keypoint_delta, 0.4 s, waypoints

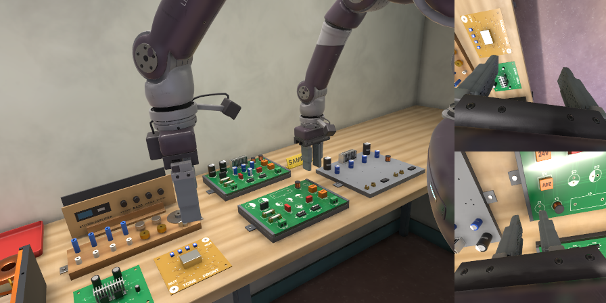R 211 409 871, -1 100 0, -88 -1 -47, 28. L -90 247 452, 1 100 0, 15 0 -99, 94. Base. Camera 482, -4 36 93, 99 11 0

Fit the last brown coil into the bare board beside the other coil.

R644499562502499500502500500 L500500501500499500500499500 B500500500
